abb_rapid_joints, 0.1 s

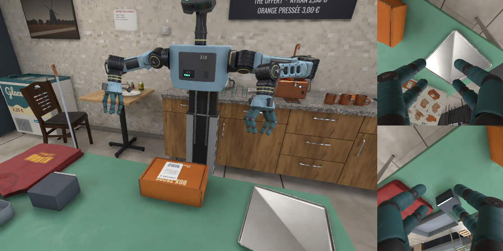R joints -16 75 20 136 69 -86 -21, 402 -331 1048, 35 0 -94, 47 87 17, 40, tips 19 -28 131, 19 28 131, -19 28 131, -19 -28 131. L joints 120 94 -121 136 74 -76 -16, 400 326 1047, 34 0 -94, -47 87 -17, 40, tips 19 28 131, 19 -28 131, -19 -28 131, -19 28 131. Torso joints 773. Base. Camera 1120 253 1364, -88 -25 -41, -29 96 2
T_ROB_R: MoveAbsJ [-16.4,75.3,19.7,135.9,69.1,-86.3,-20.5], vmax, fine, tool0;
T_ROB_R: g_MoveTo 40.4;
T_ROB_R: Set_thumb [19.0,-28.3,131.2];
T_ROB_R: Set_index [18.6,28.3,131.1];
T_ROB_R: Set_middle [-18.6,28.0,130.9];
T_ROB_R: Set_ring [-18.6,-28.0,130.8];
T_ROB_L: MoveAbsJ [120.2,94.5,-120.9,136.4,74.1,-76.3,-16.1], vmax, fine, tool0;
T_ROB_L: g_MoveTo 40.5;
T_ROB_L: Set_thumb [18.6,28.2,130.9];
T_ROB_L: Set_index [18.6,-28.4,131.5];
T_ROB_L: Set_middle [-18.6,-28.0,131.3];
T_ROB_L: Set_ring [-18.6,28.4,131.2];
Set_torso [772.9];
Set_base [0.0,0.0,0.0];

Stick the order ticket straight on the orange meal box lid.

Stop;
